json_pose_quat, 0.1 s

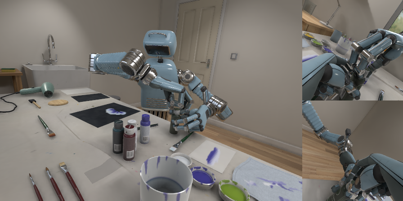R 625 44 99, -1 7 -100, -12 99 8, 17, tips 16 73 128, 25 105 127, 7 108 127, -10 64 58, -22 63 51. L 623 50 52, -20 -92 -34, -98 21 0, 27, tips 16 -69 126, 26 -113 127, 6 -113 127, -10 -64 57, -22 -63 51. Camera 1194 -71 293, -96 3 -27, 1 100 7
{"right": {"position": [0.625, 0.044, 0.099], "rotation": [0.002, 0.061, -0.997, -0.038], "gripper": 0.017, "thumb": [0.016, 0.073, 0.128], "index": [0.025, 0.105, 0.127], "middle": [0.007, 0.108, 0.127], "ring": [-0.010, 0.064, 0.058], "little": [-0.022, 0.063, 0.051]}, "left": {"position": [0.623, 0.050, 0.052], "rotation": [0.446, 0.515, -0.637, 0.361], "gripper": 0.027, "thumb": [0.016, -0.069, 0.126], "index": [0.026, -0.113, 0.127], "middle": [0.006, -0.113, 0.127], "ring": [-0.010, -0.064, 0.057], "little": [-0.022, -0.063, 0.051]}}

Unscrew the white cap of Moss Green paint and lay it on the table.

{"right": {"position": [0.627, 0.045, 0.099], "rotation": [0.008, 0.197, -0.980, -0.039], "gripper": 0.003, "thumb": [0.017, 0.090, 0.122], "index": [0.024, 0.096, 0.125], "middle": [0.007, 0.097, 0.124], "ring": [-0.010, 0.064, 0.059], "little": [-0.021, 0.062, 0.051]}, "left": {"position": [0.621, 0.049, 0.050], "rotation": [0.448, 0.514, -0.637, 0.360], "gripper": 0.012, "thumb": [0.017, -0.086, 0.122], "index": [0.023, -0.098, 0.124], "middle": [0.006, -0.100, 0.124], "ring": [-0.010, -0.065, 0.057], "little": [-0.021, -0.063, 0.051]}}
